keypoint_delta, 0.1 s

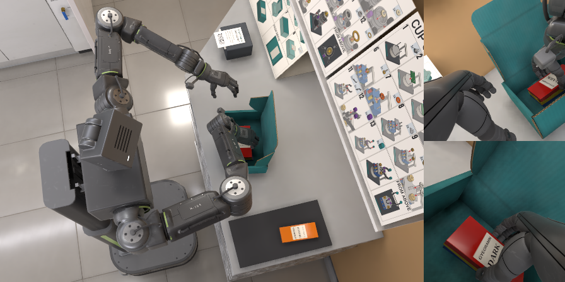R 109 1491 561, 0 100 -1, 100 0 3, 49, tips 12 7 104, 17 68 105, 3 69 105, -11 69 102, -23 65 92. L 34 1403 707, 24 93 -27, -96 26 5, 67, tips 13 0 105, 17 -79 105, 4 -79 105, -11 -79 102, -23 -79 90. Base. Camera 1534, -1 94 35, 100 1 0

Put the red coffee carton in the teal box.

R500505498516501502487500501t500515499i500492499m500495499r500498501l500500500 L500500500495501500504499500t500500500i500500500m500500500r500500500l500499500 B500500500
